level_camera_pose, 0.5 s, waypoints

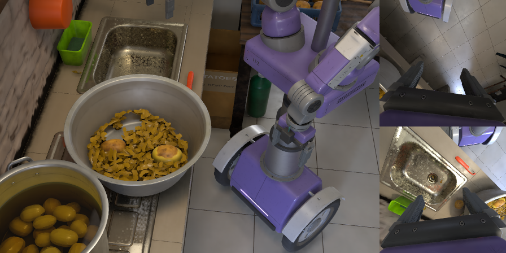R -81 1072 1470, -2 100 -3, 67 -2 -74, 94. L 313 1139 894, -1 100 1, 65 2 -76, 91. Camera 2184, 2 76 65, 100 -2 0
R480768617498600497567498426094 L578785474499600501565502424091

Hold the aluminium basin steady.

R462787594496595468593492465094 L538787481485598508583518448060
